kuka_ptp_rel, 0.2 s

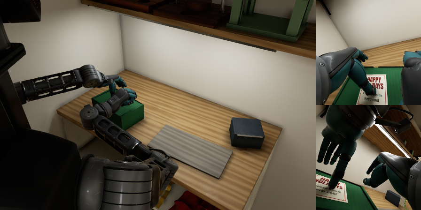R joints 43 13 -61 88 127 102 -94, 644 -148 132, 65 -54 -54, 33 -44 84, 7, tips 15 31 124, 15 63 125, 6 44 74, -10 40 66. L joints 80 11 -85 66 48 -47 62, 713 -73 109, 14 -29 -95, -97 15 -19, 96, tips 9 7 122, 22 -106 124, 5 -106 126, -12 -107 122. Torso joints 425. Base. Camera -262 -339 778, 80 7 -60, 9 -100 0

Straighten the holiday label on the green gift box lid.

R: PTP_REL {A1 0.05, A2 -0.15, A3 -0.01, A4 -0.14, A5 -0.01, A6 0.02, A7 0.03}
L: PTP_REL {A1 0.24, A2 -4.79, A3 0.64, A4 -8.43, A5 2.48, A6 2.02, A7 -4.31}
L: SET_thumb({thumb_x 2.1, thumb_y 0.4, thumb_z -0.1})
